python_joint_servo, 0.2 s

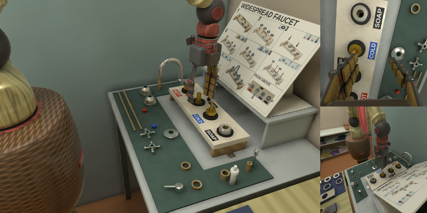R joints -13 20 32 84 0 45 77, 605 134 155, -3 -1 -100, -89 -45 3, 68. Torso joints 253. Camera 398 -597 599, 8 83 -55, 100 -10 -1
arm.servo_j([-0.228, 0.358, 0.567, 1.468, -0.003, 0.778, 1.337])
arm.gripper.move(0.068)
torso.move(0.253)

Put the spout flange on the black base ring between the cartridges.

arm.servo_j([-0.229, 0.332, 0.587, 1.505, -0.001, 0.744, 1.169])
